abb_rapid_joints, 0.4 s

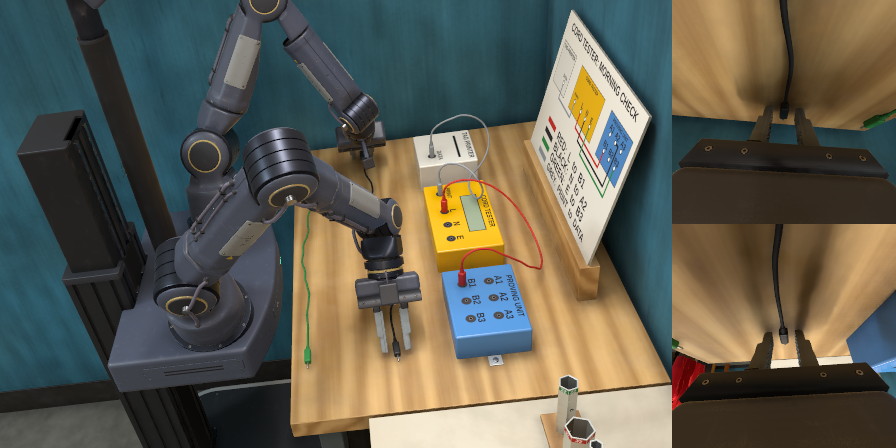R joints -1 38 14 116 111 -71 -26, 401 -256 16, 2 -57 -82, 100 3 0, 30. L joints -3 29 -12 120 110 -53 -39, 379 376 16, -2 57 -82, -100 -3 0, 30. Torso joints 493. Camera 397 -1169 1003, -6 79 -61, 99 -3 -13
T_ROB_R: MoveAbsJ [-0.6,38.1,14.5,116.5,110.7,-70.8,-26.5], vmax, fine, tool0;
T_ROB_R: g_MoveTo 29.7;
T_ROB_L: MoveAbsJ [-3.2,29.0,-12.1,120.0,109.7,-53.0,-39.1], vmax, fine, tool0;
T_ROB_L: g_MoveTo 29.7;
Set_torso [493.0];

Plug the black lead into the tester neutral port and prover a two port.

T_ROB_R: g_MoveTo 0.0;
T_ROB_L: g_MoveTo 0.0;
